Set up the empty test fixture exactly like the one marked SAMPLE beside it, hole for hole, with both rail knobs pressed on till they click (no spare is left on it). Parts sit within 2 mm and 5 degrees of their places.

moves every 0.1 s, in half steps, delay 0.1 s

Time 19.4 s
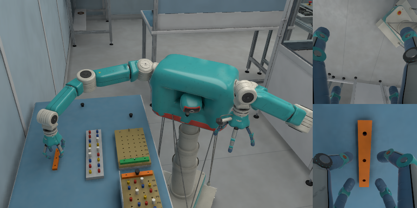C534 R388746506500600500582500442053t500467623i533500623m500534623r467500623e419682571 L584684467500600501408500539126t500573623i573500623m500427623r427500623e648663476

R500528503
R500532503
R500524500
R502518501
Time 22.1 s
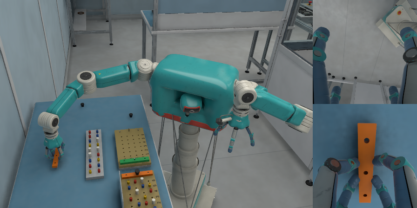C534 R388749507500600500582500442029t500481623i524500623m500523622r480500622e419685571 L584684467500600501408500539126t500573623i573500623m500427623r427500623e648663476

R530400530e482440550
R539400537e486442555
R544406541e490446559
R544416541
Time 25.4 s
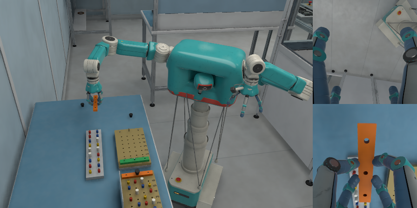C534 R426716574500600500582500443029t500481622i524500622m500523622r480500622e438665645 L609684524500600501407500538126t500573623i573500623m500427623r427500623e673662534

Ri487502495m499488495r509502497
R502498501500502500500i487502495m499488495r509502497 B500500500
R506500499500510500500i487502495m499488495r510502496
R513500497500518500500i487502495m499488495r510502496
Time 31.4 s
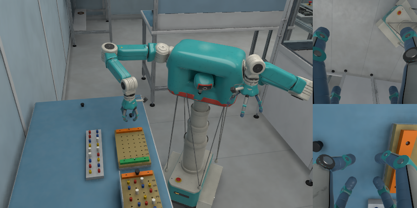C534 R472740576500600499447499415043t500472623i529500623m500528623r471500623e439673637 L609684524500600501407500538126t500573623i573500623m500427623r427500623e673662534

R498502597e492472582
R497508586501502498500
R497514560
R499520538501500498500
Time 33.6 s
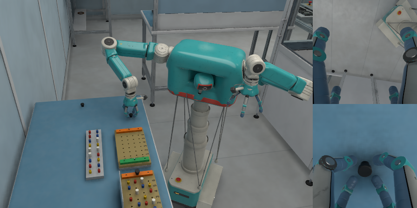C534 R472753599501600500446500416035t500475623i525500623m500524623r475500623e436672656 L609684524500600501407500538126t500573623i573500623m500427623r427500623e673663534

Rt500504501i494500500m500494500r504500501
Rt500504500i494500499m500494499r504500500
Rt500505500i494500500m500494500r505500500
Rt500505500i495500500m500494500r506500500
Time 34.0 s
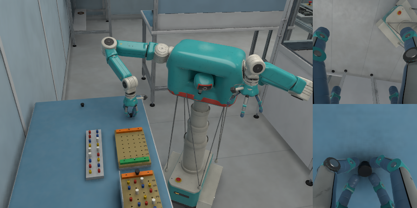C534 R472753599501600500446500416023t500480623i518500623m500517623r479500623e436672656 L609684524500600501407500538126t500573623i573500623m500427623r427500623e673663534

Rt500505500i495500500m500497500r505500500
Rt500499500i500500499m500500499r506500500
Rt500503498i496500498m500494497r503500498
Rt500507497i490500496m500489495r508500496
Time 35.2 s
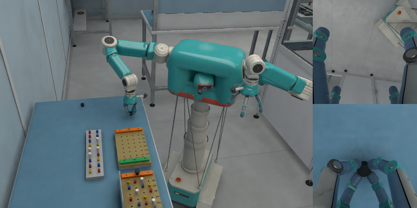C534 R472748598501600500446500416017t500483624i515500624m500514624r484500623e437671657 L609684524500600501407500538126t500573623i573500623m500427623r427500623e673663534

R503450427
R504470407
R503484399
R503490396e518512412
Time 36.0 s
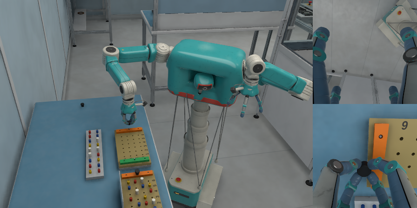C534 R472739562501600500446501416017t500483624i515500624m500514624r484500623e442674627 L609684524500600501407500538126t500573623i573500623m500427623r427500623e673662534

R501494477
hold
R500496503499500502500
hold
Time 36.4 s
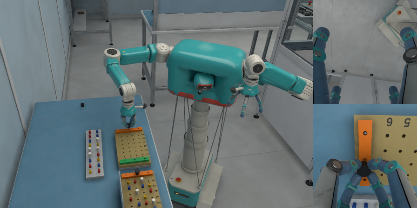C534 R473738556501600500446500416017t500483623i515500623m500514624r484500623e445675622 L609684524500600501407500538126t500573623i573500623m500427623r427500623e673662534

R502498501
R500500500
R498504499
R498506499
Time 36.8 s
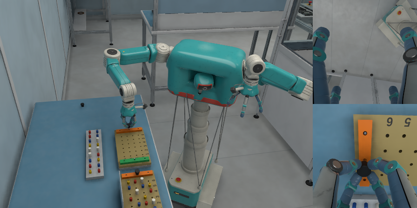C534 R473738556500600500446500416017t500483623i515500623m500514624r484500623e445675622 L609684524500600501407500538126t500573623i573500623m500427623r427500623e673662534

R502508501
R500508503
R500508503
R500508503
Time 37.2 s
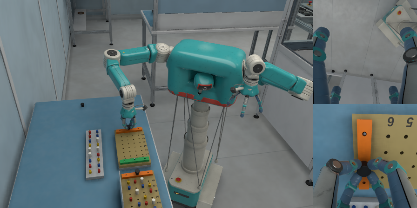C534 R472741555501600500446500416017t500483623i515500623m500514624r484500623e445676622 L609684524500600501407500538126t500573623i573500623m500427623r427500623e673662534

R499506502t500507497m501489495r509500496
Rm501489495
Rt500508497i489500495m501489495
Rm501488495r510500496
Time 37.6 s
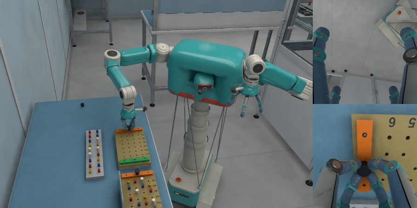C534 R473742555501600500446500416017t500483623i515500623m500514624r484500623e445677622 L609684524500600501407500538126t500573623i573500623m500427623r427500623e673662534

R499498502m501489495
Rm501489495
R499502502m501489494
R499504502
R499506502
R499510502m501489495
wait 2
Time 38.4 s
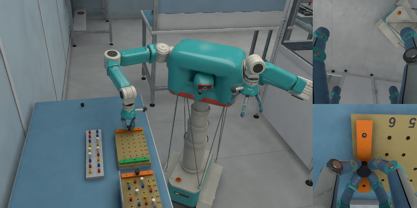C534 R473743555500600499446500416017t500483623i515500623m500513623r484500623e445677622 L609684524500600501407500538126t500573623i573500623m500427623r427500623e673662534

R499504502m501489495
R499500502m501489495
R499496502m501489495
R499492502m501489495
Rm501489495
Rm501489495
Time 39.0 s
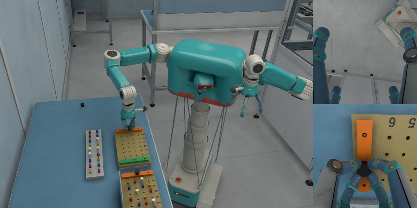C534 R473742555501600500446500416017t500483623i515500623m500514624r484500623e445677622 L609684524500600501407500538126t500573623i573500623m500427623r427500623e673662534

Rm502489495
Ri488499494m502489495
Rt500506497i491500496m501491496r507500496
R499496502t500502499i497500499m500497499r502500499
Rt500499500i501500500m500501500r499500500
Rt500498500i502500500m500502500r498500500
R499492502t500500499i500500499m500500499r499500500
R500476500t500499500i501500500m500501500r499500500
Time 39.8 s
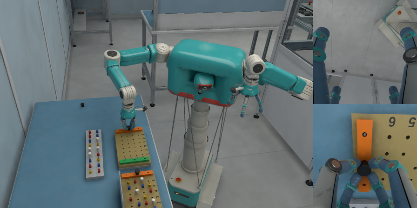C534 R472742555500600500446500416021t500481624i517500624m500515624r483500623e445677622 L609684524500600501407500538126t500573623i573500623m500427623r427500623e673662534

R496462505t500494500i506500500m500509500r494500500
R474468525t500491500i509500500m500511500r492500500
R448482548t500494500
R429490564t500498500i504500500e473482574
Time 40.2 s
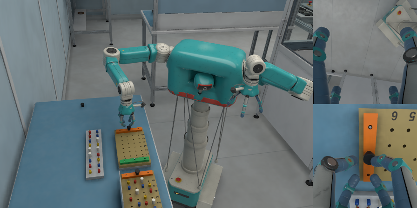C534 R470737557500600500446500416032t500476624i522500624m500521624r479500623e443674625 L609684524500600501407500538126t500573623i573500623m500427623r427500623e673662534

R423494569e476478579
R419496570
R417496572
R417496572
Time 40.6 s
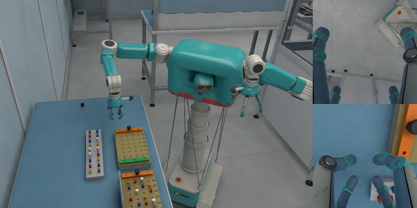C534 R451736573500600500446500416039t500474624i526500624m500526624r475500623e438670642 L609684524500600501407500538126t500573623i573500623m500427623r427500623e673663534

R417496572
R417496572
R419496570
R417496572500500500500
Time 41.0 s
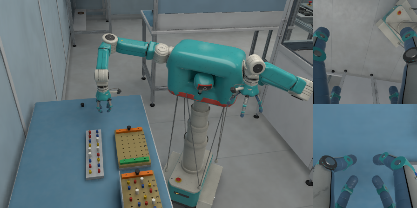C534 R436736587500600500446500416039t500474624i526500624m500526624r475500623e437667658 L609684524500600501407500538126t500573623i573500623m500427623r427500623e673663534

R419496570
R419496570
R419498570
R417498572
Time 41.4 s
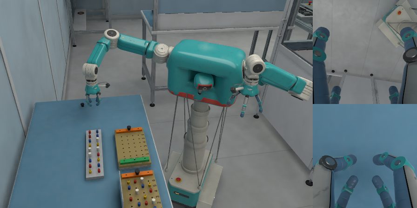C534 R415736604500600499446500416039t500474624i526500624m500526624r475500623e439665669 L609684524500600501407500538126t500573623i573500623m500427623r427500623e673663534

R419500570
R425512566
R436524556
R458534538
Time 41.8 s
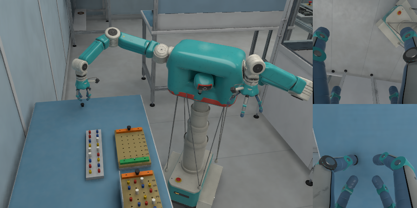C534 R399739618500600499446500416039t500474624i526500624m500526624r475500623e440664675 L609684524500600501407500538126t500573623i573500623m500427623r427500623e673663534

R479534519
R495520506
R499504502
R502498501
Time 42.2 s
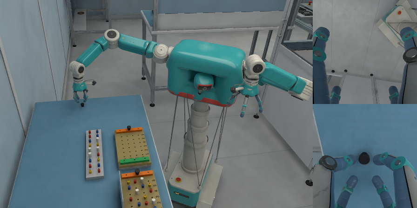C534 R394745622500600500446500416039t500474624i526500624m500526624r475500623e439666674 L609684524500600501407500538126t500573623i573500623m500427623r427500623e673663534

hold
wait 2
R502512501
R502528504
R500532503e498506490
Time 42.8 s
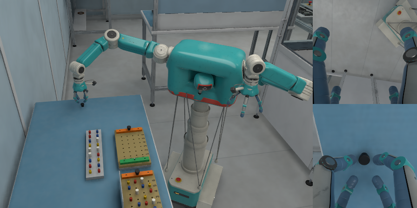C534 R394746622500600500446500416039t500474624i526500624m500526624r475500623e439667674 L609684524500600501407500538126t500573623i573500623m500427623r427500623e673663534

R500526503
R500516500
R502510501
hold
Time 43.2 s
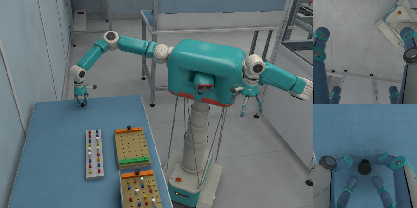C534 R394752622500600500446500416039t500474624i526500624m500526624r475500623e438668672 L609684524500600501407500538126t500573623i573500623m500427623r427500623e673663534

R502498501
Rt500505500i494500500m500495500r505500500
Rt500506500m500494500
Rt500506500i493500500m500494500r505500500
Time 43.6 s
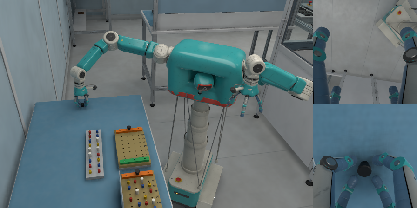C534 R395753622500600500446500416034t500476624i523500624m500524624r477500623e438669672 L609684524500600501407500538126t500573623i573500623m500427623r427500623e673663534

Rt500506499i493500499m500494499r506500499
Rt500506500i493500500m500494500r506500500
Rt500506500i494500500m500494500r505500500
Rt500505500i494500500m500495500r505500500
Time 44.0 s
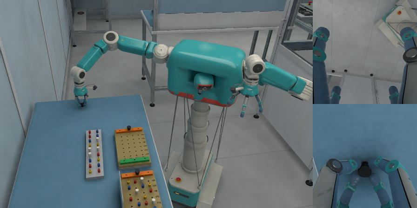C534 R395753622500600500446500416020t500484623i516500624m500517624r483500623e438669672 L609684524500600501407500538126t500573623i573500623m500427623r427500623e673663534

Rt500502499i496500498m500497499r503500499
Rt500505497i491500495m500492496r508500496
Rt500508496i487500493m500488494r511500494
Rt500508496i488500494m500489494
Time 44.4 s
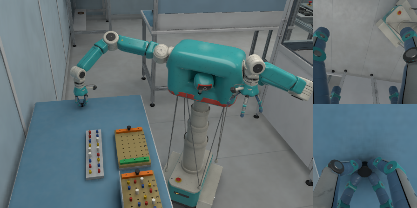C534 R395753622500600500446500416018t500484624i515500624m500516624r483500624e438669672 L609684524500600501407500538126t500573623i573500623m500427623r427500623e673663534

hold
Rm500490495
hold
hold
R500482500
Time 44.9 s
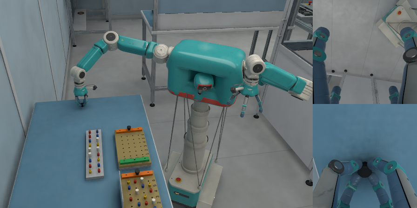C534 R395753622500600500446500416017t500485623i515500624m500516623r484500623e438669672 L609684524500600501407500538126t500573623i573500623m500427623r427500623e673663534

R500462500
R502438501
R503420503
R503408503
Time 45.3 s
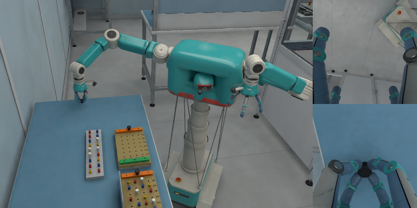C534 R395744622500600500446500416017t500485623i515500624m500516623r484500623e439666674 L609684524500600501407500538126t500573623i573500623m500427623r427500623e673663534

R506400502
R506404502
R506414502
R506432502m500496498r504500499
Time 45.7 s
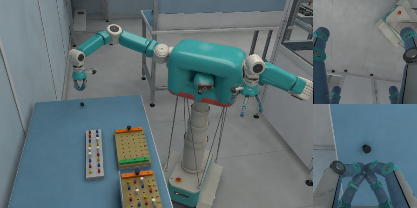C534 R396724623500600500446500416004t500491621i507500620m500509620r492500619e441660678 L609684524500600501407500538126t500573623i573500623m500427623r427500623e673663534

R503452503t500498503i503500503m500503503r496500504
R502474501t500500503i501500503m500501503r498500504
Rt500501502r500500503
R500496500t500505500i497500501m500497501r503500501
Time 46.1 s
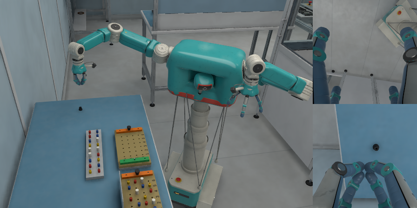C534 R396716623500600500446500416007t500490623i508500623m500510623r489500623e442658679 L609684524500600501407500538126t500573623i573500623m500427623r427500623e673663534

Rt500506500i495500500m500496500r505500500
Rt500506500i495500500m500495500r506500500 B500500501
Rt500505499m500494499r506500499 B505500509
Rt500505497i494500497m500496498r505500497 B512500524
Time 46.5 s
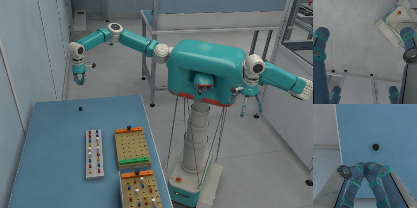C534 R396716623500600500446500416002t500493625i507500625m500509624r492500625e442658679 L609684524500600501407500538126t500573623i573500623m500427623r427500623e673663534

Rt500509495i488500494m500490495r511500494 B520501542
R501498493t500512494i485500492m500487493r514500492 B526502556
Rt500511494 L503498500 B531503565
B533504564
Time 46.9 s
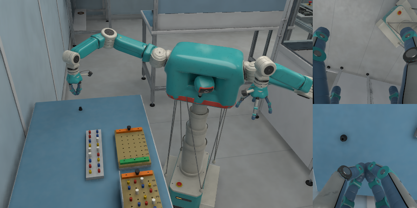C534 R397716588500600499458500409000t500494625i506500625m500507624r493500624e436658656 L621684520500600501403500525126t500573623i573500623m500427623r427500623e681663537

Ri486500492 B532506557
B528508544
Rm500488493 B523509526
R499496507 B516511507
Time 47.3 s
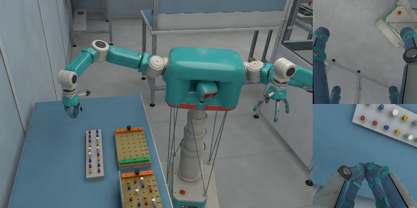C534 R405716542500600500477500403000t500494624i506500625m500507624r493500624e430659610 L638684518500600501400500505126t500573623i573500623m500427623r427500623e695663548

R499496507 L497496500 B506512491
hold
R497496510
hold
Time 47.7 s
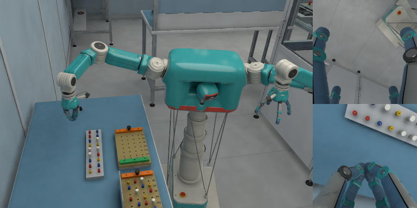C534 R405715536500600500478500402000t500494624i506500625m500507624r493500624e430658604 L639684515500600501400500504126t500573623i573500623m500427623r427500623e696663545

hold
hold
hold
hold
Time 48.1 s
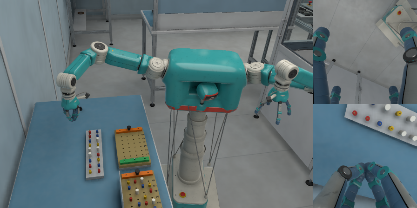C534 R405716536500600500478500403000t500494624i506500625m500507624r493500624e430658604 L638684515500600501400500504126t500573623i573500623m500427623r427500623e696663545

hold
hold
R514500496500502500500 B500500500
R531502487500506500500
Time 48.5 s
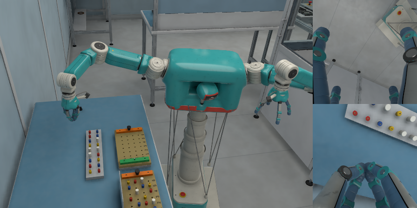C534 R405716536500600500477500403000t500494624i506500625m500507624r493500624e430658605 L638684515500600501400500504126t500573623i573500623m500427623r427500623e696663545

R553506474500508500500
R568508471500510500500
R581510468500512500500
R589512462500512500500
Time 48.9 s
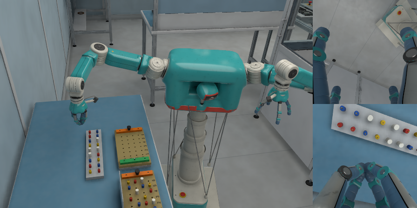C534 R418718530500600500471500404000t500494624i506500625m500507624r493500624e430659602 L638684515500600501400500504126t500573623i573500623m500427623r427500623e696663545

R591512458500510500500
R591512458500510500500
R593514460498510499500
R591514458498510499500
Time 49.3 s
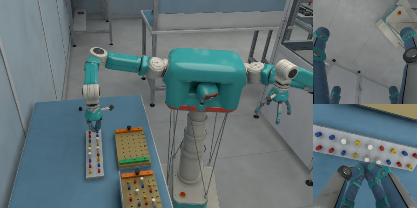C534 R437722521500600500463500407000t500494624i506500625m500507624r493500624e430662595 L638684515500600501400500504126t500573623i573500623m500427623r427500623e696663545

R590512460500512500500
R590512460500512500500e518512437
R593512460500510500500
R591512458500510500500
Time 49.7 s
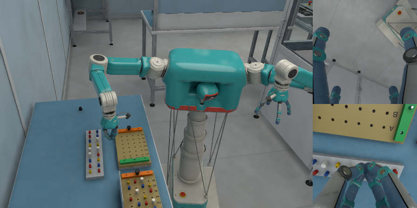C534 R455725513500600500457500410000t500494624i506500625m500507624r493500624e432666582 L638684515500600501400500504126t500573623i573500623m500427623r427500623e696663545

R590514460498512499500
R586518462498512499500
R576528467499510502500
R564538472499510502500
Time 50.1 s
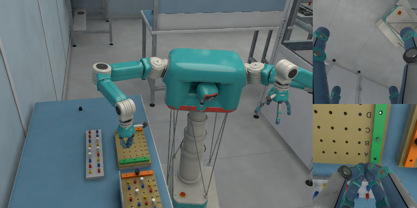C534 R476730503500600500449500414000t500494624i506500625m500507624r493500624e439670567 L638684515500600501400500504126t500573623i573500623m500427623r427500623e696663545

R540540483
R518536494498504499500
R506518499
R502504501
